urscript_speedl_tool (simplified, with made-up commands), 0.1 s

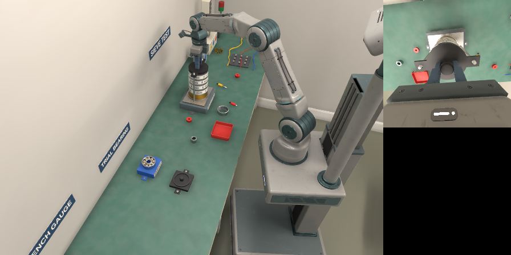R 28 886 1304, 0 100 1, 33 -1 94, 28. Base. Camera 1927, 0 71 70, 100 1 0

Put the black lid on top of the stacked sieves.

speedl(in_tool([0.000, 0.000, 0.026, 0.00, 0.00, 0.00]), a=5)
rq_move(212)
set_base([0.000, 0.000, 0.00])
